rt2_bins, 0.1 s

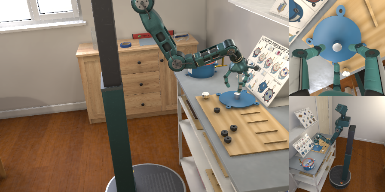R 542 -74 93, 0 0 -100, -94 -33 0, 73, tips 0 -44 152, 39 22 152, -39 23 153. Base. Camera -83 -1428 782, 8 89 -45, 99 -13 -8

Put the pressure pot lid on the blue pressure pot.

0 128 128 128 128 128 128 129 128 128 128 128 128 128 128 128 128 128 128 128
